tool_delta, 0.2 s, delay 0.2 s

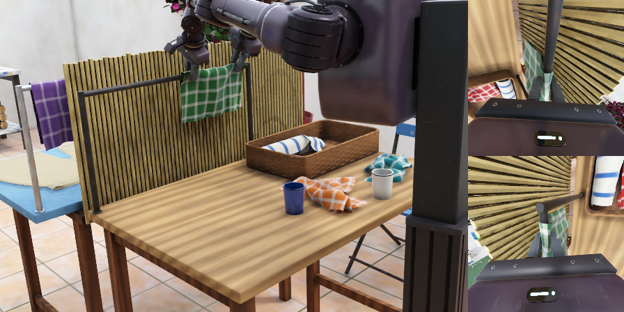R -8 239 1789, -36 85 38, 57 53 -63, 18. L -146 240 1663, -15 82 55, -57 -53 63, 18. Camera 583, -2 29 96, 100 5 0

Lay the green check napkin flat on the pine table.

R500499491501500500496 L498502491499500500496
